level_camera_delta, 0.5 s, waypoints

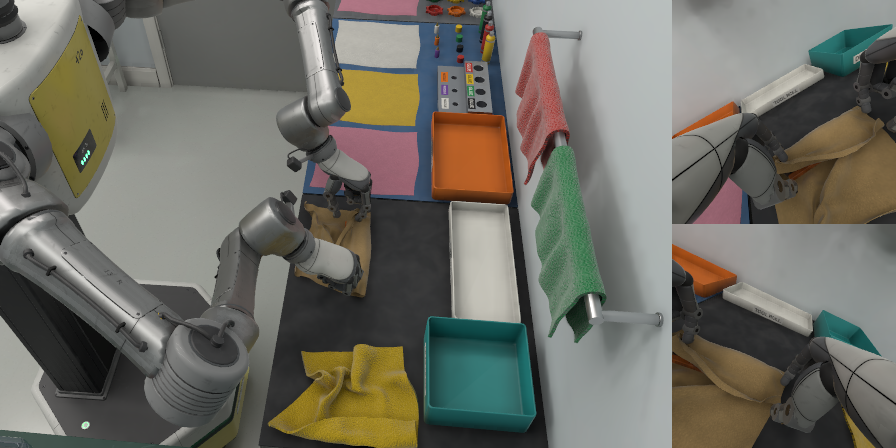R 1 1002 696, 3 98 17, 97 1 -23, 18, tips 15 27 134, 16 75 135, 7 48 76, -11 43 71. L 22 999 863, -5 98 -17, -99 -2 16, 17, tips 15 -27 134, 17 -74 135, 7 -47 79, -11 -43 71. Base. Camera 1036, 0 77 64, 100 0 0

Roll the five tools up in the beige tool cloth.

R495498501502500512499t500500500i499500500m499500503r500500500 L495499500501500511500t500500500i499500500m500500502r500500501 B500500500
